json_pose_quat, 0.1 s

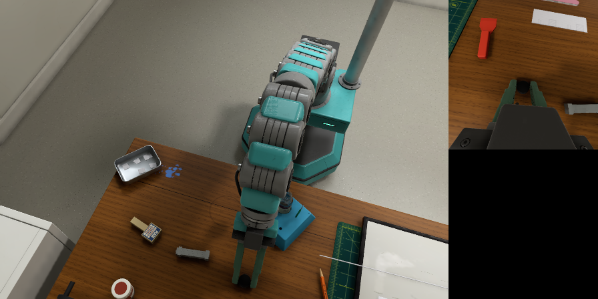R 868 -30 18, 61 5 -79, 9 -100 0, 25. Camera 1046 -22 774, -51 -16 -84, -31 95 1
{"arm": {"position": [0.868, -0.030, 0.018], "rotation": [0.012, -0.945, -0.042, -0.323], "gripper": 0.025}}

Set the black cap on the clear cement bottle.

{"arm": {"position": [0.856, -0.028, 0.039], "rotation": [0.033, -0.939, -0.073, -0.333], "gripper": 0.000}}
